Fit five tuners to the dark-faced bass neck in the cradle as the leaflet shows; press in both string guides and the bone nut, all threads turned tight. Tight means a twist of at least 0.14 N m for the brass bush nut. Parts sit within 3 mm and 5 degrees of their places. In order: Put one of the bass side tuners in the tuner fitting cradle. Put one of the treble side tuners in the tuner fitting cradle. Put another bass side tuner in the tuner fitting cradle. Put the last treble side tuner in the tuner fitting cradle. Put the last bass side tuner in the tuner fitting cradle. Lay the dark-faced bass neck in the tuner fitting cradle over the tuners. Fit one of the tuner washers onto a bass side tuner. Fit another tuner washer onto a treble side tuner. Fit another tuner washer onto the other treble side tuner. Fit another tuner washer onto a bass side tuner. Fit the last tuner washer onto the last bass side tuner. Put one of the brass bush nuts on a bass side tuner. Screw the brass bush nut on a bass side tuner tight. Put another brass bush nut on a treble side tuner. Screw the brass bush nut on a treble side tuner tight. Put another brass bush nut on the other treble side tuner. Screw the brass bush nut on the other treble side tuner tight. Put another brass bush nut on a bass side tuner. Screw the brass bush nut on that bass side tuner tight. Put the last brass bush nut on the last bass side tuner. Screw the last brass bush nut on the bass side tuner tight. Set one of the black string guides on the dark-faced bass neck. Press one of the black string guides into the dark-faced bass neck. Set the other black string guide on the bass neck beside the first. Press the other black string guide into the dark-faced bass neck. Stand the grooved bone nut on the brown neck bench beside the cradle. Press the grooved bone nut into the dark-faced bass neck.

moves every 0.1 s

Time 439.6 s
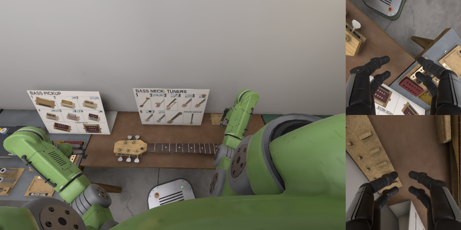C557 R585673351493600503459499409021t518482647i518519647m482519647r482482647e553626280 L374658288500600500422500437055t519536647i518464647m482464647r482535647e431618242 E484557

R559497525500530498500
R558497526501531499500
R558496526501531499500
R557496526501530499500
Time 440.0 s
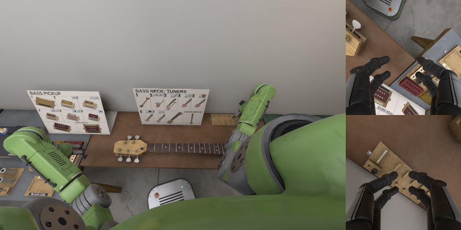C557 R609673362495600504423499436021t518482647i518519647m482519647r482482647e567621294 L374658288500600500422500437055t519536647i518464647m482464647r482535647e431618242 E484557

R551501524501528499500
R543508519501524499500
R526515511501514498500
R510517505501506498500
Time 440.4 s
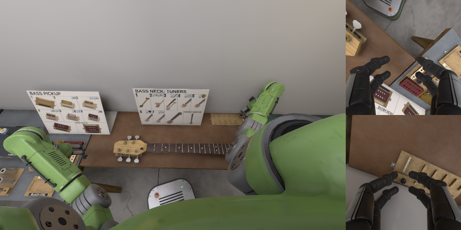C557 R624676368496600505409499459021t518482647i518519647m482519647r482482647e578613304 L374658288500600500422500437055t519536647i518464647m482464647r482535647e430618241 E484557

R500512501
hold
hold
hold
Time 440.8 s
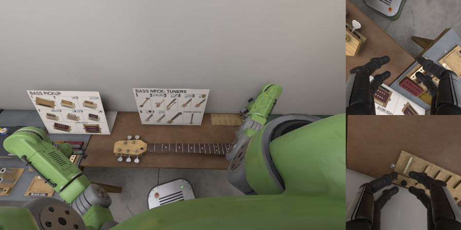C557 R624679369497600506408500460021t518482647i518519647m482519647r482482647e578613304 L374658288500600500422500437055t519536647i518464647m482464647r482535647e431618242 E484557

hold
hold
hold
R499499498
R498499498
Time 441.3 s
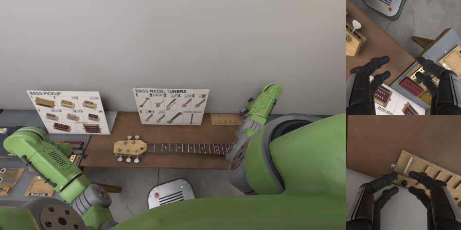C557 R624680369497600506408500460021t518482647i518519647m482519647r482482647e578614304 L374658288500600500422500437055t519536647i518464647m482464647r482535647e430618242 E484557

hold
hold
hold
R500503498e500507500
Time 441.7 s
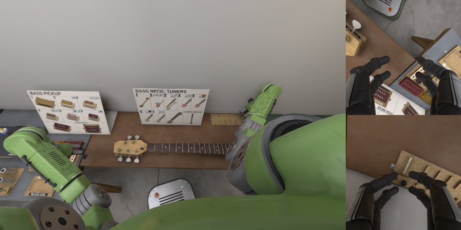C557 R624680369498600506408500460021t518482647i518519647m482519647r482482647e578614304 L374658288500600500422500437055t519536647i518464647m482464647r482535647e431618242 E484557

R500506498
R500508498
R500506499
R499507498
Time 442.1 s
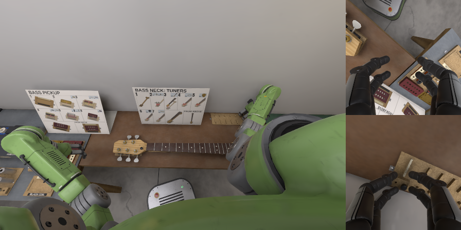C557 R624682368497600506408500460021t518482647i518519647m482519647r482482647e578614304 L374657288500600500422500437055t519536647i518464647m482464647r482535647e430617242 E484557

R499505499
R499504499
hold
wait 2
R499500498t500505500i500494500m500495500r500506500
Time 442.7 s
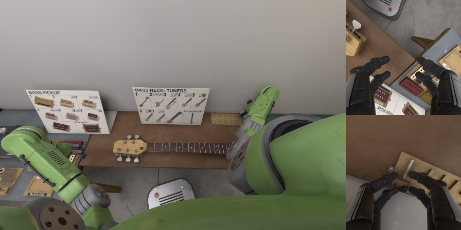C557 R624684368497600506408500460021t518482647i518519647m482519647r482482647e578615304 L374657288500600500422500437055t519536647i518464647m482464647r482535647e430617242 E484557

hold
Rt500505500i500494500m500495500
Rt500501499i500497499m500498499r500503499
Rt500504498i500493497m500493497r500507497
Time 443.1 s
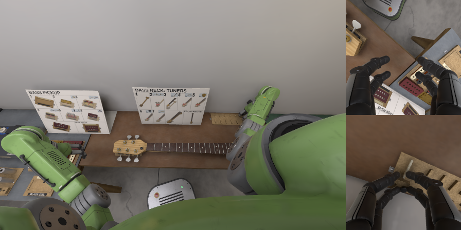C557 R624684368498600506408500460009t518487646i518513647m482515647r482486647e578615304 L374657288500600500422500437055t519536647i518464647m482464647r482535647e430617242 E484557

Rt500504498i500493497m500492497r500509497
Rt500504499i500493497m500492497r500509497
Rr500508497
Ri500498499
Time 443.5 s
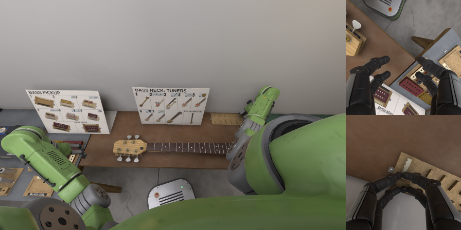C557 R624684368498600506408500460000t518491645i518506644m482514646r482487646e578615304 L374657288500600500422500437055t519536647i518464647m482464647r482535647e430617242 E484557

hold
hold
R499490499
R499480499500499500500
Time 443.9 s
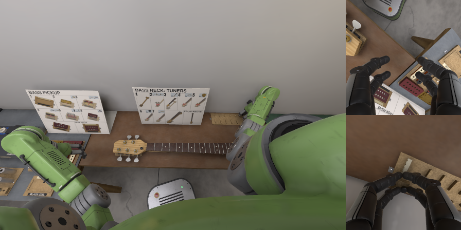C557 R624683368497600506408500460000t518491645i518506644m482514646r482487646e578615304 L374657288500600500422500437055t519536647i518464647m482464647r482535647e430617242 E484557

R498475498501497500500
R496477496500494500500
R491481492500486500500
R485487488500476500500
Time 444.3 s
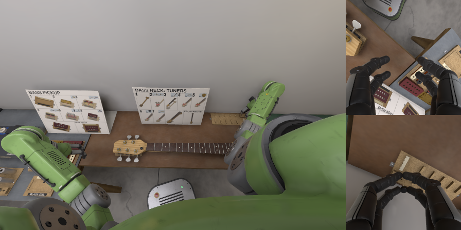C557 R622673367497600507413501450000t518491645i518506644m482514646r482487646e576615302 L374657288500600500422500437055t519536647i518464647m482464647r482535647e430617242 E484557

R478493483500466500500
R471496480499460500500
R458497477499458501500
R447497476499459501500
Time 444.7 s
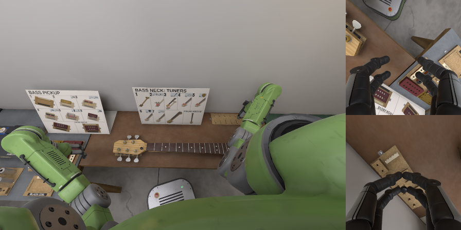C557 R612672360495600504445501417000t518491645i518506644m482514646r482487646e568620295 L374657288500600500422500437055t519536647i518464647m482464647r482535647e430617242 E484557

R439497478499463500500
R437497480499469500500
R436497482499474501500
R436497483499477501500
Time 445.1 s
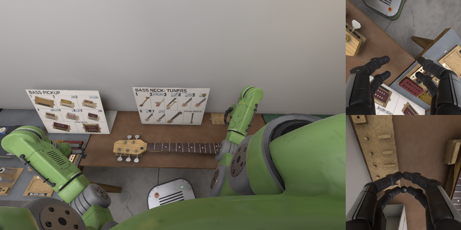C557 R584670351494600501496501400000t518491645i518506644m482514646r482487646e554624283 L374657288500600500422500437055t519536647i518464647m482464647r482535647e431617242 E484557

R436497484499479501500
R437498484499481501500
R436498485499481501500
R436497485500481502500
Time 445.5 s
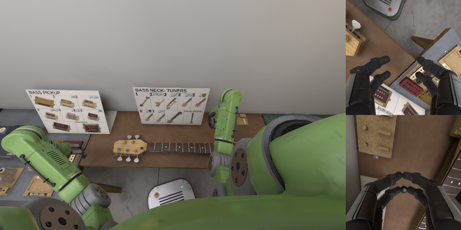C557 R560669345495600499522500402000t518491645i518506644m482514646r482487646e544625272 L374657288500600500422500437055t519536647i518464647m482464647r482535647e431617242 E484557

R436497485500481502500
R436498484499482501500
R436497484499482501500
R437497485500481501500
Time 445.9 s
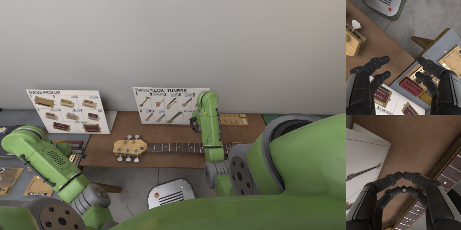C557 R533668339495600497547500412000t518491645i518506644m482514646r482487646e540625266 L374657288500600500422500437055t519536647i518464647m482464647r482535647e431617242 E484557

R436497485500481501500
R436497485500481501500
R436497485500481502500
R436497484499482502500
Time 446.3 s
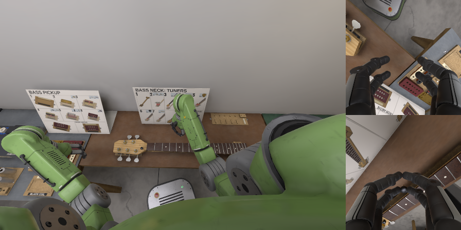C557 R506667333496600496570500429000t518491645i518506644m482514646r482487646e537625267 L374657288500600500422500437055t519536647i518464647m482464647r482535647e431617242 E484557

R436497484499482501500
R436497485500481501500
R435497485500481501500
R436497484500482501500
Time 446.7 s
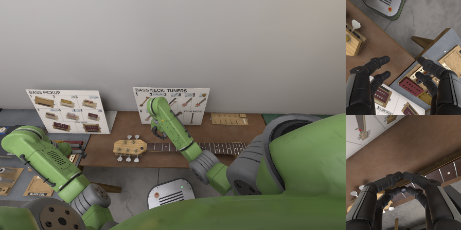C557 R476666326498600494588499453000t518491645i518506644m482514646r482487646e527623274 L374657288500600500422500437055t519536647i518464647m482464647r482535647e431617242 E484557

R439496485500482502500
R443498486500483502500
R454503489500487502500
R467510491500491501500
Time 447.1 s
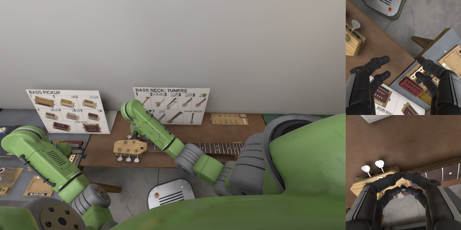C557 R453666320499600493597499475000t518491645i518506644m482514646r482487646e513620279 L374657288500600500422500437055t519536647i518464647m482464647r482535647e431617242 E484557

R482516495500494501500
R492519497
R499513499
hold
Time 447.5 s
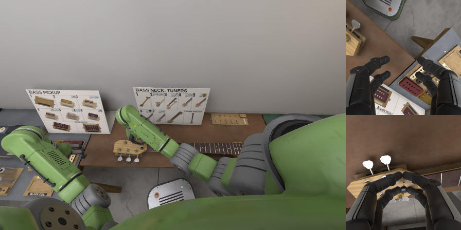C557 R447672319500600493598499481000t518491645i518506644m482514646r482487646e510622279 L374657288500600500422500437055t519536647i518464647m482464647r482535647e431617242 E484557

R501500500
hold
hold
hold
hold
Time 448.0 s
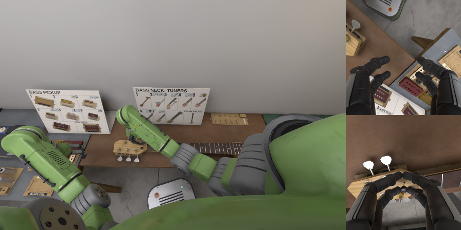C557 R447672319499600493598500481000t518491645i518506644m482514646r482487646e510622279 L374657288500600500422500437055t519536647i518464647m482464647r482535647e431617242 E484557

R502502500
R502504500
R502504500
hold
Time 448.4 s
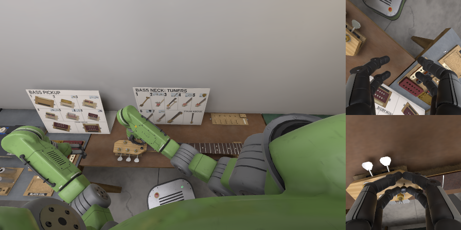C557 R447674319499600493598500481000t518491645i518506644m482514646r482487646e511623279 L374657288500600500422500437055t519536647i518464647m482464647r482535647e431617242 E484557

R501502499
R501502498
hold
R501500499
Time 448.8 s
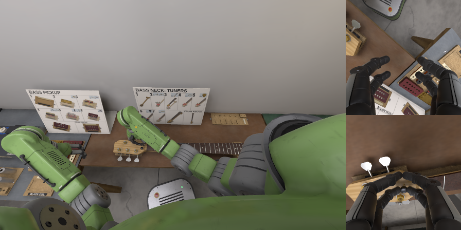C557 R447675319499600493598500481000t518491645i518506644m482514646r482487646e511623279 L374657288500600500422500437055t519536647i518464647m482464647r482535647e431617242 E484557

R501501499
R501502499
R502502499i500499500
R502503500
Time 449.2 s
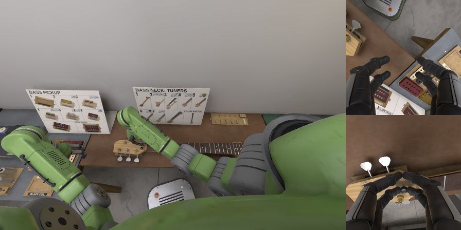C557 R447675319499600493598500480000t518491645i518506644m482514646r482487646e511623279 L374657288500600500422500437055t519536647i518464647m482464647r482535647e431617242 E484557

R501503500
hold
hold
hold
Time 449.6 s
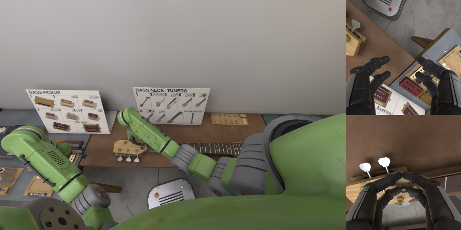C557 R447676319499600493598500481000t518491645i518506644m482514646r482487646e511624279 L374657288500600500422500437055t519536647i518464647m482464647r482535647e431617242 E484557

hold
hold
R502499499
hold
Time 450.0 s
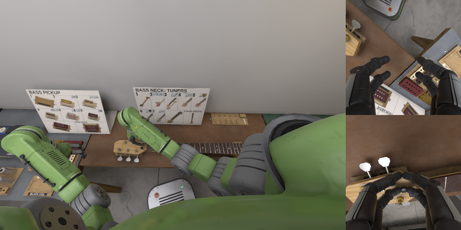C557 R448676319499600493598500481000t518491645i518506644m482514646r482487646e511624279 L374657288500600500422500437055t519536647i518464647m482464647r482535647e431617242 E484557

hold
hold
Rt500500499i500501500m500493498r500506498
Rt500496501i500506501m500498499r500501499
Rt500491501i500511502m500503500r500496500
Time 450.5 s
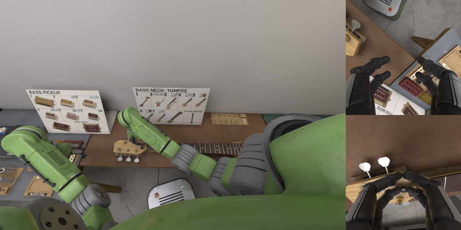C557 R448676319499600493598500480001t518490645i518507644m482514646r482487646e511624279 L374657288500600500422500437055t519536647i518464647m482464647r482535647e431617242 E484557

Rt500491502i500512502m500505500r500494500
Rm500505501r500494501
Rt500497501r500496501
Rm500501500r500499500
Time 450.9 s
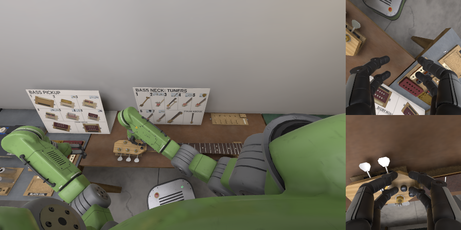C557 R448676319499600493598500481022t518481647i518519646m482519647r482481647e511624279 L374657288500600500422500437055t519536647i518464647m482464647r482535647e431617242 E484557

hold
hold
R502496500
R502492500501500500500t500503500i500498500m500498500r500502500
R501491500t500503499i500497499m500497499r500503499
